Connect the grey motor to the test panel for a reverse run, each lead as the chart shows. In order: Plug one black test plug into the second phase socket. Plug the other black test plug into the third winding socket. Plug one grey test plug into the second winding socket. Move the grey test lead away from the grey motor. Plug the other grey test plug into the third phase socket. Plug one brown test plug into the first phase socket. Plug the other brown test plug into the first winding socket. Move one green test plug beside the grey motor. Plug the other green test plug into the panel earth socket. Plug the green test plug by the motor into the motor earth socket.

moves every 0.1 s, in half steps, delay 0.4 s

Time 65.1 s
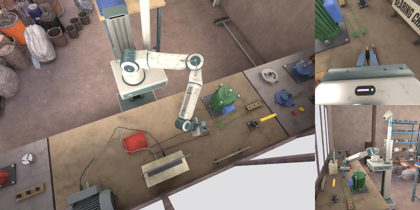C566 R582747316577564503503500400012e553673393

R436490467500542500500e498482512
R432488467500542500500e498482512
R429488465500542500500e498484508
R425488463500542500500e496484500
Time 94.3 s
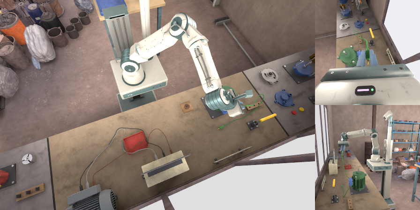C566 R599665322577562514518500402012e526619398

R382510472e470482470
R382510472e473484466
R382512474e473488464
R382514478e473492462
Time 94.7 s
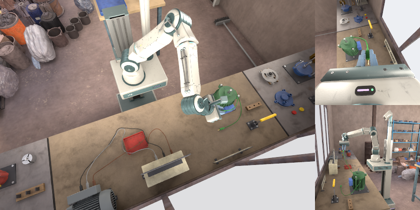C566 R575667317577562514518500402012e520613395

R382518482e473494460
R384520486e473494458
R382524490
R382526494e451484455
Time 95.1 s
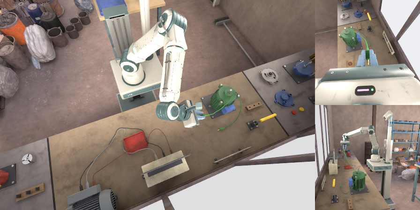C566 R551669311577563514518500402012e514610388

R382526496e449488453
R382526496e443490451
R382528494e445496449
R382526494500500500500e437496447
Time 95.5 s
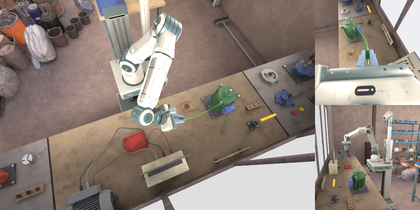C566 R527673309577563514518499402012e508608380

R382526494e439502445
R384528496e437506445
R384532496e439512441
R386538496e435516441
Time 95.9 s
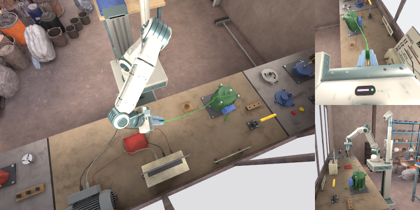C566 R504679308577563514519500402012e497606370

R388542496e435524437
R390548498500498500500e431528439
R390552498e427532439
R390554498e427540441
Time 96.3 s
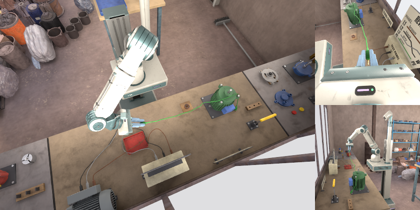C566 R480685307577562514519499402012e484607359

R390554498500498502500e421540449
R392552498e421544451
R392552498500498500500e421550453
R392554498500498500500e413550461
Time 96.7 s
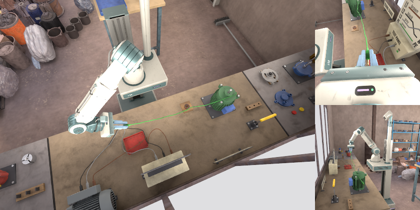C566 R457694307577562515520499402012e470612347

R392556498e408554469
R396558498e412560471
R404566497500498500500e410564479
R410576493e412570481
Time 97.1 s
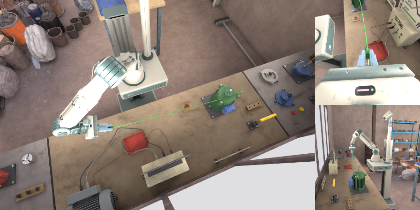C566 R435705307577562516521500402012e454621336

R412584491500498502500
R418588489500498502500
R422588489
R426588489498498500500
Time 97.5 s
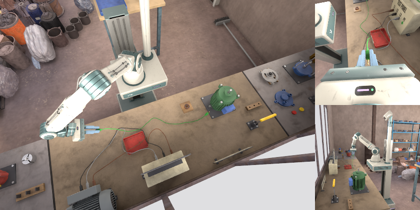C566 R415717306576562517522500402012e436633330

R430586489498498500500
R444578489
R458566491
R474550496
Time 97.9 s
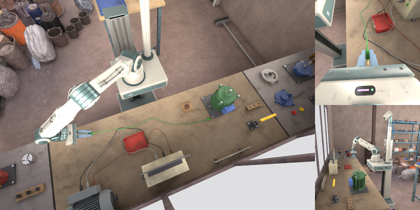C566 R397734304576563519524500403012e420651327

R486538498
R494524498
R500514498
R500506498500498500500
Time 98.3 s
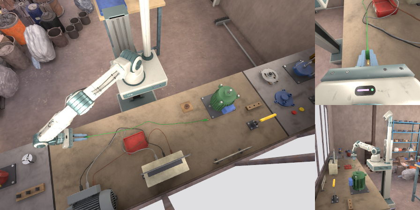C566 R385750303576562519525500403012e408669328

hold
hold
hold
R500500500500500500516
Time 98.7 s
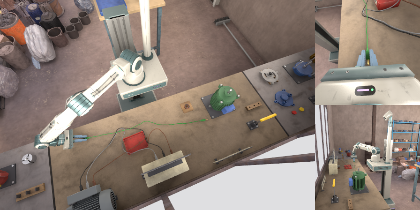C566 R383755302576563519525500403012e406675328

hold
hold
hold
R502494500
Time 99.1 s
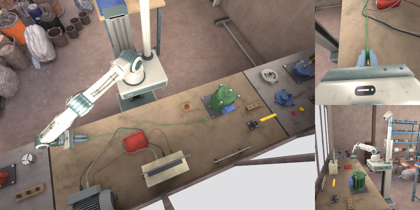C566 R383756302576563520526500403012e406675328

R502484500
R510466502
R522448506e530448490
R546438511
R572440517
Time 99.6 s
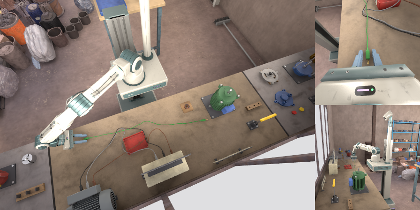C566 R383755302576562520526500403028e406675328

R594448521500502500500
R606454524
R612464526
R614476526502500502500e586428501
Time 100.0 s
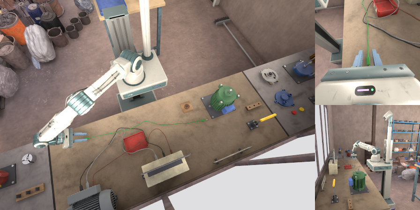C566 R388747303576563520525500403028e411665327

R618486526e584438503
R620490524e580444509
R620492524500502500500e572448515
R618494526e570452519
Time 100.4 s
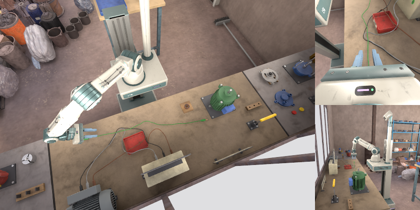C566 R408737308576563518524499403028e427646326

R618494526e568454521
R618494524e566458525
R618492524500500500500e566458527
R618492524500502500500e564462531
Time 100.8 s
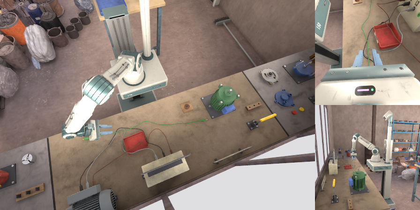C566 R432735312575563518524500403028e443634328

R618494526
R618496524
R618496522
R618500520500502502500
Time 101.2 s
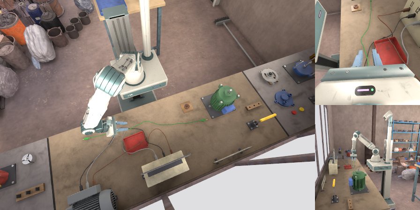C566 R456734317575563518523500403028e456626333

R618504520
R618506518
R618506516e558492523
R618506516500502500500e560496523
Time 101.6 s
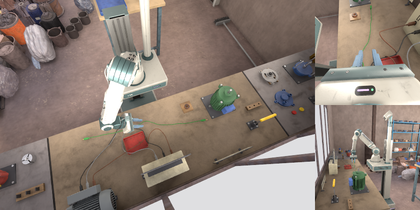C566 R480733322576563517522500403028e468619339

R620508518
R618508516
R618508516500502500500
R618508516
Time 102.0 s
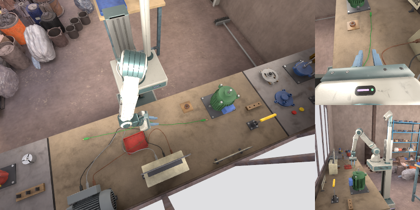C566 R504734325575564516521500402028e479616345

R618508516498502502500
R618508516
R618508516e556512525
R618512516500502500500
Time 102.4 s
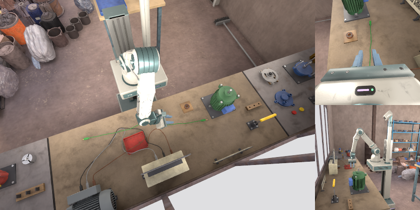C566 R528736328575564516520500402028e490616349

R618518514500504500500
R614524514
R604530514498504500500
R590534511
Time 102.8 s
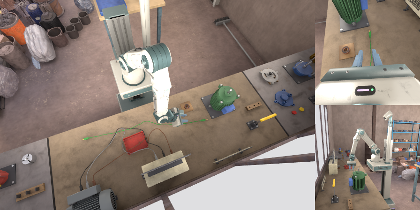C566 R553737331575565515520500402028e500618354

R566534509
R538526505
R516516502
R504506500500500500500
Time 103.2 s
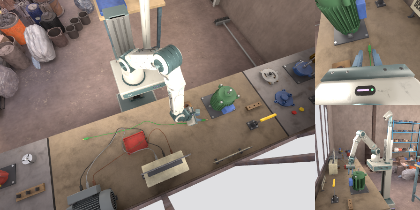C566 R576742334575565514518500402028e511624356

hold
hold
hold
hold
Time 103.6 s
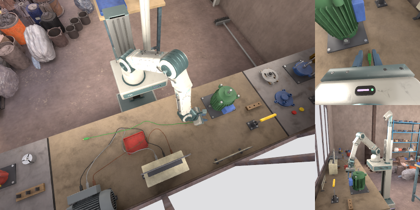C566 R585747336575565513517500401028e517629356

R500506498500502500489
R500512496
R500522494
R500528492500502500500
R500530494
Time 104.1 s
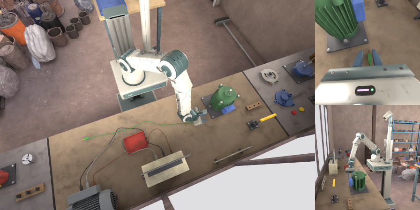C566 R585747335575565513517500401028e517630355

R500526498e516520496
R500516500
R500510500
hold
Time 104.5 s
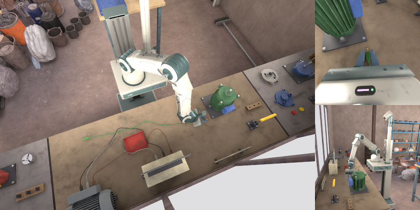C566 R586752334575565512516500401017e519633354

R498502500
hold
hold
hold
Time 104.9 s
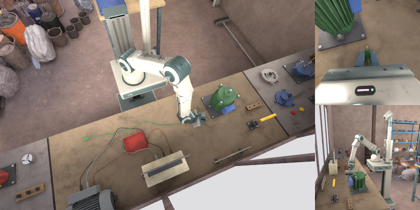C566 R586755334575565512516500401017e521636353

R500500500500500500483
hold
hold
hold
R500494500
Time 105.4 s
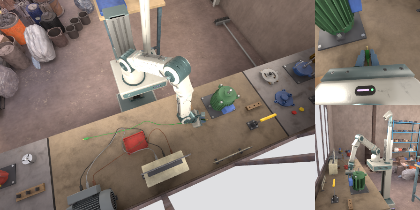C566 R586756334575565512516500401016e521636353

R498484498500504500500
R490466494500510500500
R480446488500516500500
R460436475500524500500
R439434461500530500500
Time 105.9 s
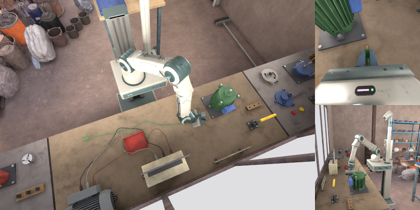C566 R586755334575565512515500401012e521636353

R419444449500534500500
R409454441500536500500
R403464437500536500500
R399470436500538500500
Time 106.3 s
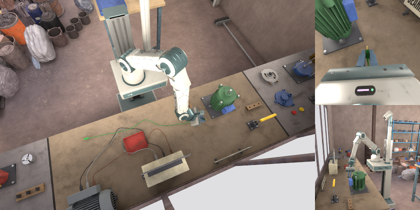C566 R580744331576565502502500400012e516627357

R397476436500538500500
R395480436500538500500
R395482434500536502500
R393486434500536502500
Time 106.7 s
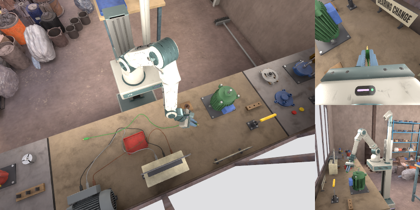C566 R561735319574565483478500403012e506617359

R393490436500538500500
R393494436498538500500
R393496436500538500500
R393500436500536500500
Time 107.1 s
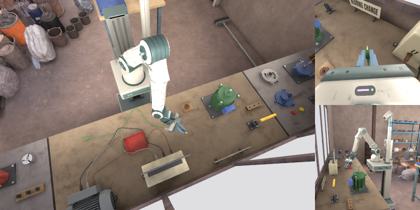C566 R540731306567565465453500412012e497612359

R391504436500538500500e484510480
R391510436500538502500
R397518438500536502500
R403526443500536502500
